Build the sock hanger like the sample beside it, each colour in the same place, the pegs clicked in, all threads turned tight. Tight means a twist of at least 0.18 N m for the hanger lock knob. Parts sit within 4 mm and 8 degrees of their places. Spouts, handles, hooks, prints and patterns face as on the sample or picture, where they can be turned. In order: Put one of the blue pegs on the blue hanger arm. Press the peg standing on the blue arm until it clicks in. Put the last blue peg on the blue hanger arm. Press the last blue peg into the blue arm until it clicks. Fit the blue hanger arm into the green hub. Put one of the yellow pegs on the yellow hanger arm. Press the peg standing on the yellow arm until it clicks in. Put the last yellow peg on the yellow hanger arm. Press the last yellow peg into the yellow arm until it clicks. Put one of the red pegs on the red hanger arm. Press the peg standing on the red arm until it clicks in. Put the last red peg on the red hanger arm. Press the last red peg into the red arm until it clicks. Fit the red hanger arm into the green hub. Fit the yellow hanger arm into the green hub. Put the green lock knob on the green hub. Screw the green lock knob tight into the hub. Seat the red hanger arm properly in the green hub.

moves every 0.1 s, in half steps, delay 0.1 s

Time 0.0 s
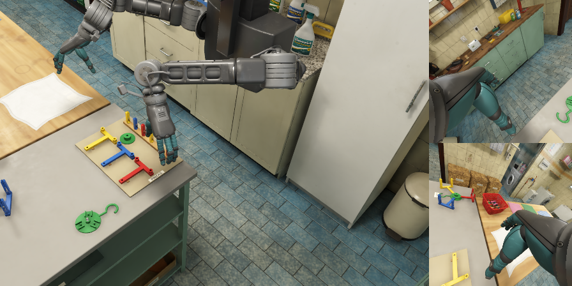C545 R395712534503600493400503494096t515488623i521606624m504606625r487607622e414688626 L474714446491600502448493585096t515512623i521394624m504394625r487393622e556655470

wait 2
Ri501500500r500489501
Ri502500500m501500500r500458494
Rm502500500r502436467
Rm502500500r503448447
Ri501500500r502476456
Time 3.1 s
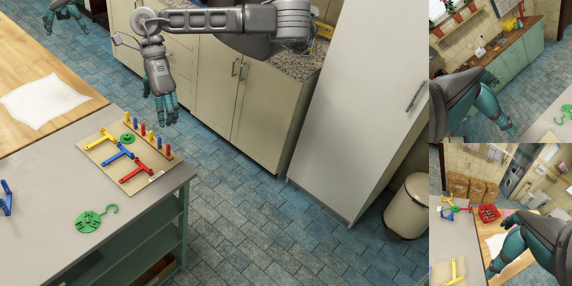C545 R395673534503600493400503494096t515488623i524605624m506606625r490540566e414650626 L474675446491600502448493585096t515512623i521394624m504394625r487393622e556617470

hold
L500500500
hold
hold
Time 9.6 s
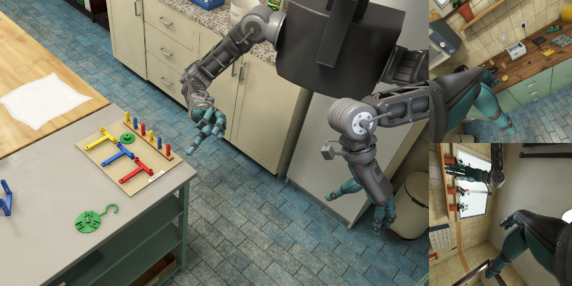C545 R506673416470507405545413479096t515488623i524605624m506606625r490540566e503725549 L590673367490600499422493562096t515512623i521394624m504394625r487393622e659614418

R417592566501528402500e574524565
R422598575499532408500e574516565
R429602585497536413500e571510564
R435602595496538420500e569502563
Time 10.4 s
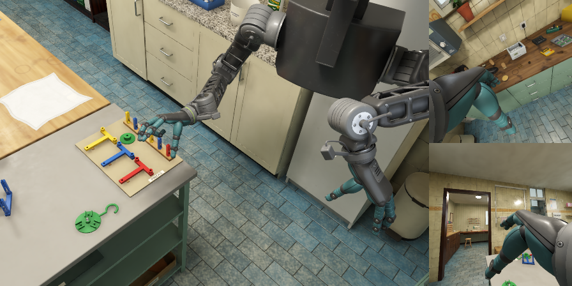C545 R475715451467548419421439496096t515488623i524605624m506606625r490540566e532729577 L590673367490600499422493562096t515512623i521394624m504394625r487393622e659614418

R477578613494546453500e555478545
R483570613494546459500e551478540
R490560610496544463500e545476538
R495550604496542469500e540476534
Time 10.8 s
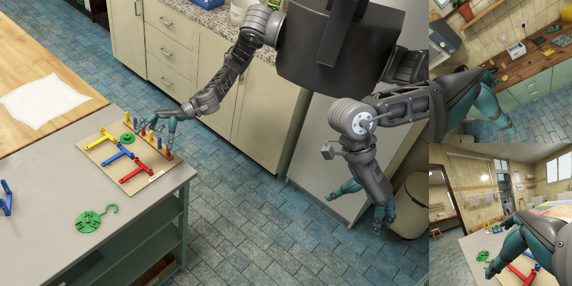C545 R469732476461558429408472528096t515488623i524605624m506606625r490540566e544724587 L590673367490600499422493562096t515512623i521394624m504394625r487393622e659614418

R498542596497538476500e535476529
R503536587498536479500e532478526
R506530579500532483500e528480521
R506524569499528487500e525480518
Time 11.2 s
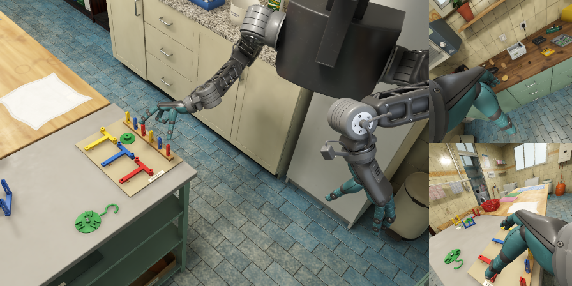C545 R468742498454565439416492554096t515488623i524605624m506606625r490540566e552719594 L590673368490600499422493562096t515512623i521394624m504394625r487393622e659614418

R504518559500524489500e521484515
R504512548501518491500e515486511
R505508535500514496500e510490509
R505506522501510497500
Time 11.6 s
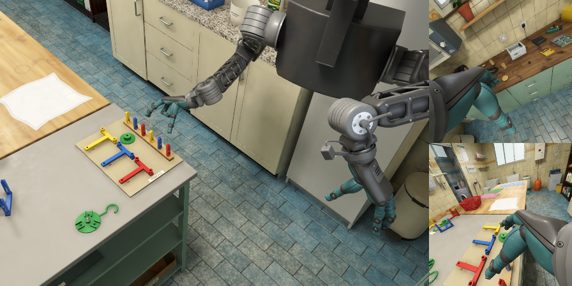C545 R469747511450569447426499568096t515488623i524605624m506606625r490540566e557715598 L590673367490600499422493562096t515512623i521394624m504394625r487393622e659614418

R502504510
hold
hold
hold
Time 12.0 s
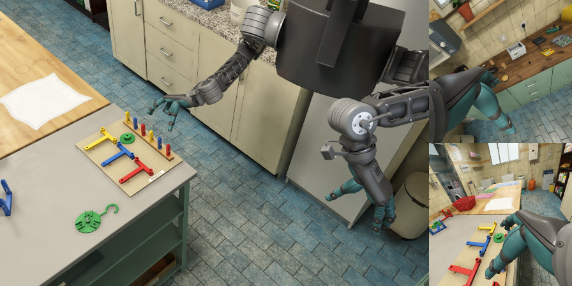C545 R469748514449570449430500571096t515488623i524605624m506606625r490540566e558714599 L590673367490600499422493562096t515512623i521394624m504394625r487393622e659614418

R499514498t500504501i500494501m500495500e485496506
R500530496t500512501i500485501m500488500e479496506
R502550495t500511501i500486501m500488500e477500503
R504560494t500513500i500489500m500488500e487506494
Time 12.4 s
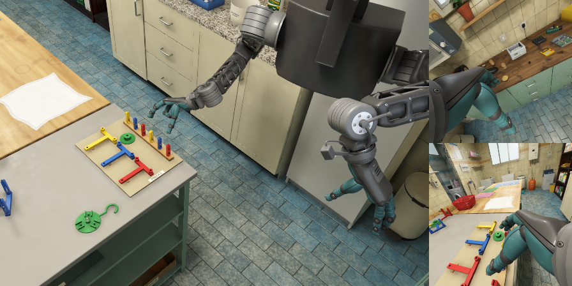C545 R469752514449570450430500571086t515495624i524595626m506598625r490540566e556714599 L590673368490600499422493562096t515512623i521394624m504394625r487393622e659614418

R504554494t500512500i500489500m500488500e498510490
R502538495t500513500i500489500m500488500e503510490
R501520497t500513500i500489500m500488500e500506496
Rt500512500i500488500m500488500
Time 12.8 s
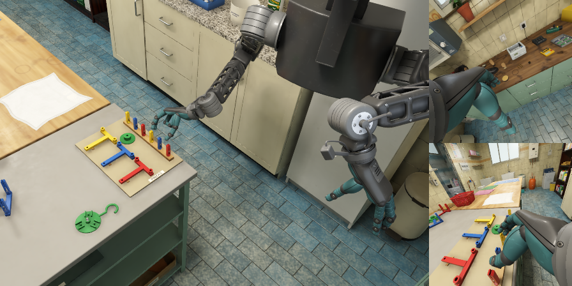C545 R470763512449570449430500571057t515510624i524581626m506584625r490540566e555715598 L590673367490600499422493562096t515512623i521394624m504394625r487393622e659614418

Rt500510500i500488500m500488500
Rt500509500i500494500m500490500
Rt500502500i500496500m500495500
Rt500503500m500497500
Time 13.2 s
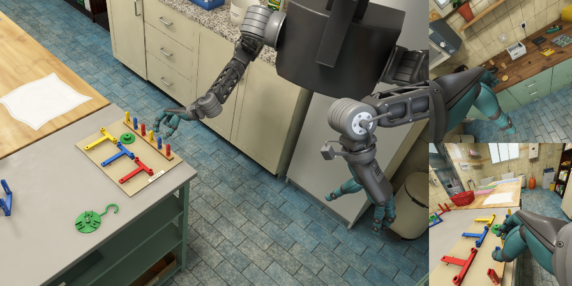C545 R470763512449570450430500571032t515523624i524569626m506569625r490540566e554716598 L590673367490600499422493562096t515512623i521394624m504394625r487393622e659614418

Rt500499500
Rt500508499i500495499m500495499r500500499
Rt500503500i500500499m500499500r500501500
Rt500508499i500496499m500496499r500500499
Rt500499500i500502500m500502500r500500501
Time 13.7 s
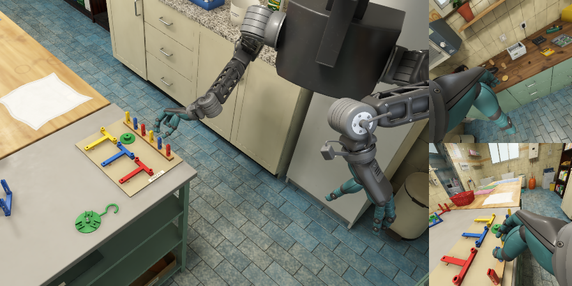C545 R470763512449570450430500571024t515527624i524565625m506566625r490540566e554716598 L590673367490600499422493562096t515512623i521394624m504394625r487393622e659614418

hold
hold
hold
Rr500500499
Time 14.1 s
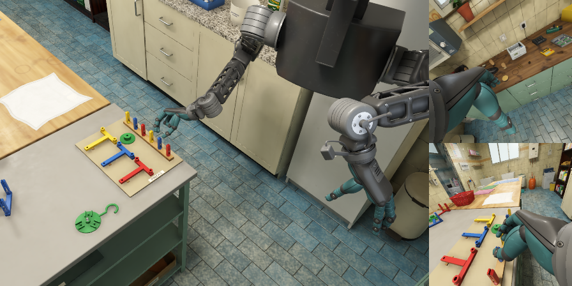C545 R470763512449570450430500571027t515526624i524567625m506568625r490540566e554716598 L590673367490600499422493562096t515512623i521394624m504394625r487393622e659614418

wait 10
R494510496498500501500
R489524494t500504500i500496500m500496500
R491534495
R497536497m500496500
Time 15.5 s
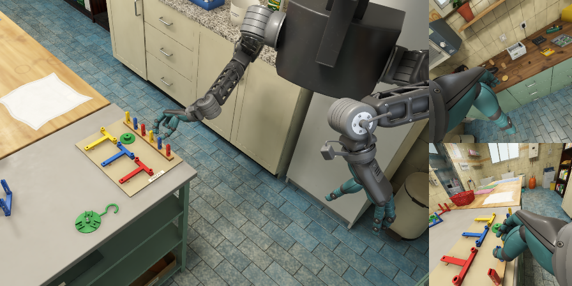C545 R468766511449569449430500571023t515528624i524566625m506566625r490540566e554717596 L590673367490600499422493562096t515512623i521394624m504394625r487393622e659614418

R499530498t500503500i500496500m500496500e495506493
R499522498t500503500i500496500m500496500
R498512501i500496500m500496500
Rt500503500i500496500m500496500
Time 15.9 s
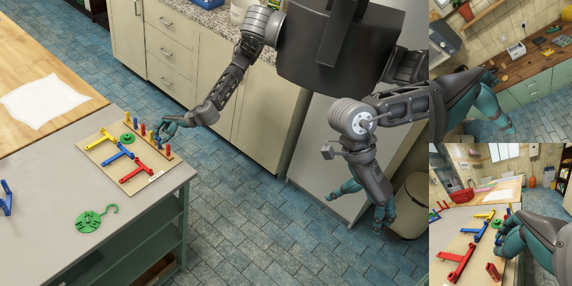C545 R468771511449569449430500571016t515531624i524561625m506562625r490540566e553718595 L590673367490600499422493562096t515512623i521394624m504394625r487393622e659614418

Rt500503500i500496500m500496500
Rt500503500i500496500m500496500
Rt500504500i500495500m500495500
Rt500499500i500501500m500495500
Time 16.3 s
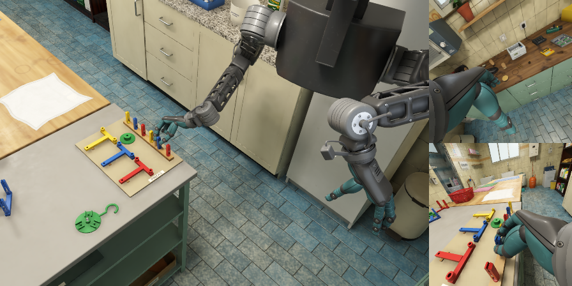C545 R468772511449569449430500571009t515534624i524557625m506557625r490540566e554718595 L590673367490600499422493562096t515512623i521394624m504394625r487393622e659614418

Rt500504499i499498499m500499499
Rt501513496i498495498m500496497r500500498
Rt502522492i498490496m500493495r500500497
Rt502523491i498489496m499491495
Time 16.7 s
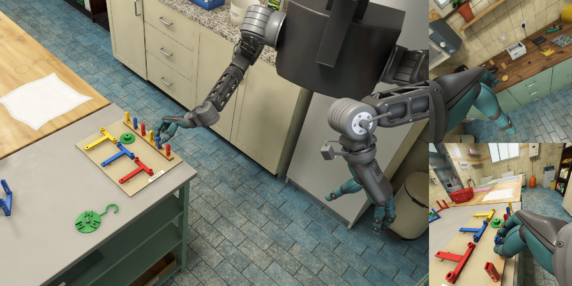C545 R468772511449569449430500571007t515534624i523556625m506555625r490540565e554718595 L590673367490600499422493562096t515512623i521394624m504394625r487393622e659614418

Rm499490495r500500497
Ri498489496r500500497
hold
Rr500501497
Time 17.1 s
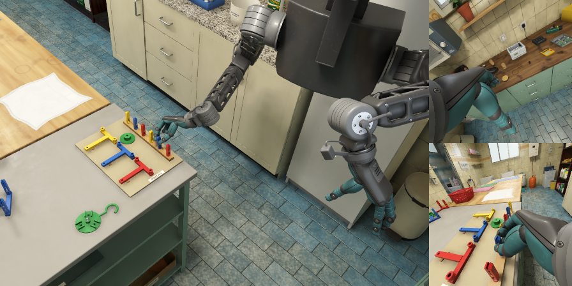C545 R468772511449569449430500571005t515536624i524556625m506555625r490540561e554718595 L590673367490600499422493562096t515512623i521394624m504394625r487393622e659614418

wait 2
Rr500501498
R498500501
hold
Ri498488495r500501498
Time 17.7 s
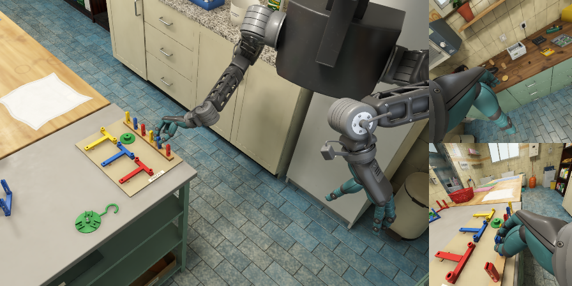C545 R468772511449569449430500571005t516536624i524556625m506555625r490542557e554718595 L590673367490600499422493562096t515512623i521394624m504394625r487393622e659614418

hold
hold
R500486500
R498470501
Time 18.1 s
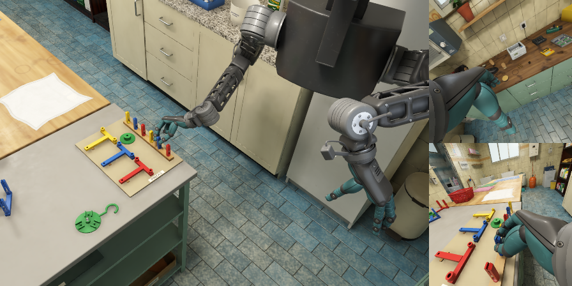C545 R468772511449569449430500571005t516536624i525556625m506555624r490543555e553718595 L590673367490600499422493562096t515512623i521394624m504394625r487393622e659614418

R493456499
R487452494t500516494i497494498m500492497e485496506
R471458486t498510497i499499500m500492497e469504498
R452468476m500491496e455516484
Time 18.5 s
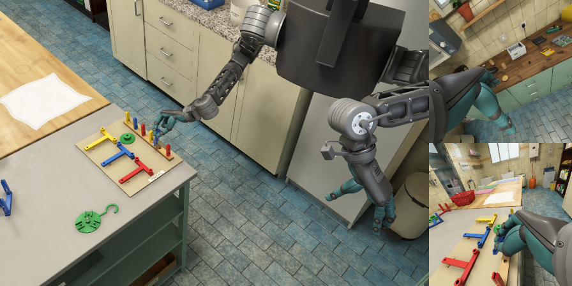C545 R466763511449569449430500571000t518540623i523551624m506556625r490543555e553717596 L590673367490600499422493562096t515512623i521394624m504394625r487393622e659614418

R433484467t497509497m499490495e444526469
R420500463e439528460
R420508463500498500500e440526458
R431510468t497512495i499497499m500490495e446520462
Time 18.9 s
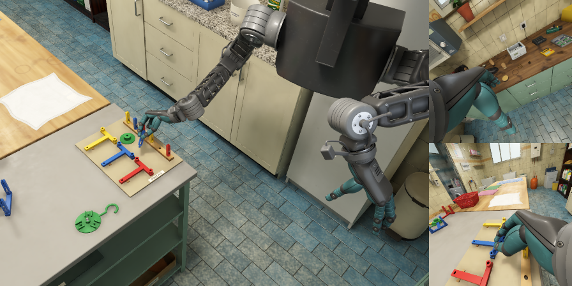C545 R449760503449569449429500570000t517539623i523552624m506555625r490543555e538723588 L590673367490600499422493562096t515512623i521394624m504394625r487393622e659614418

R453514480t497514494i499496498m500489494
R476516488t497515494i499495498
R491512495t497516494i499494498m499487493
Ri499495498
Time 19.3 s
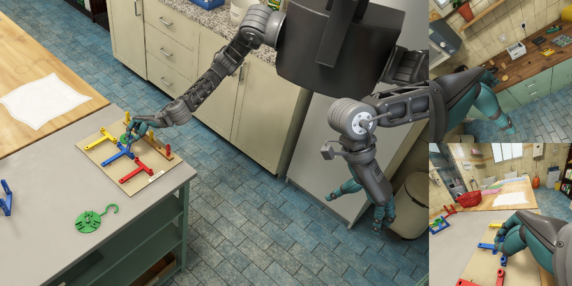C545 R442763499449569448429500570000t518540623i523551624m506556625r490543555e533726583 L590673367490600499422493562096t515512623i521394624m504394625r487393622e659614418

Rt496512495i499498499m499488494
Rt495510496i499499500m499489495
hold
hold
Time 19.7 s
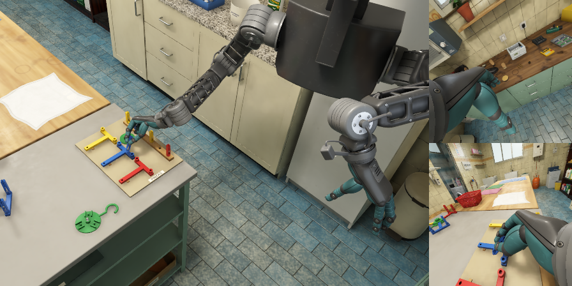C545 R442763499449569449429500570000t517539623i523551624m506555626r490543555e533725583 L590673367490600499422493562096t515512623i521394624m504394625r487393622e659614418

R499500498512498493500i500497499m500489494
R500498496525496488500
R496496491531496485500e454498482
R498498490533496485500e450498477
